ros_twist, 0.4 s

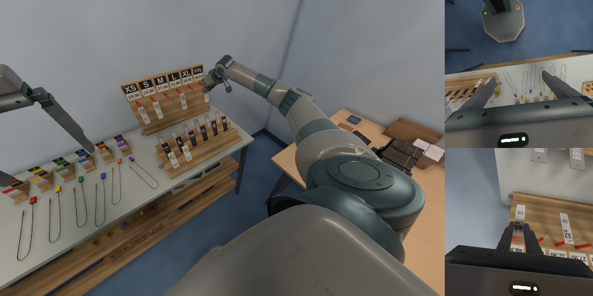R 852 -474 179, 70 0 -71, 0 100 0, 27. L 473 130 372, 0 0 -100, 0 100 0, 128. Base. Camera 119 -48 619, 53 -39 -75, -60 -80 0

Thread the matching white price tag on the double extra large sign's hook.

right_twist: {linear: {x: 0.013, y: -0.001, z: -0.002}, angular: {x: 0.00, y: 0.01, z: 0.00}}
right_gripper: {position: 0.040}
left_twist: {linear: {x: -0.001, y: 0.000, z: 0.000}, angular: {x: 0.00, y: 0.00, z: 0.00}}
left_gripper: {position: 0.128}
cmd_vel: {linear: {x: 0.000, y: 0.000}, angular: {z: 0.000}}
